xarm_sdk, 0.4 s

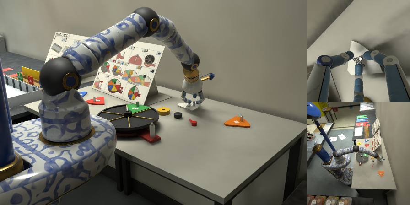R 766 65 41, 48 26 -84, -74 -40 -54, 25, tips 0 -21 146, 18 10 147, -17 10 146. Base. Camera -428 -812 576, 68 64 -35, 68 -73 -2
arm.set_servo_cartesian([766.0, 64.6, 40.6, -147.0, 0.0, -61.3])
arm.set_gripper_position(149)
arm.move_thumb(0.0, -20.8, 146.4)
arm.move_index(17.6, 10.3, 146.6)
arm.move_middle(-17.5, 10.1, 146.2)
base.move(0.0, 0.0, 0.0)

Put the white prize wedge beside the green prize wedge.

arm.set_servo_cartesian([766.2, 64.6, 27.1, -146.9, 0.0, -61.3])
arm.set_gripper_position(150)
arm.move_thumb(0.0, -19.9, 146.4)
arm.move_index(17.5, 10.3, 146.4)
arm.move_middle(-16.6, 9.6, 146.3)
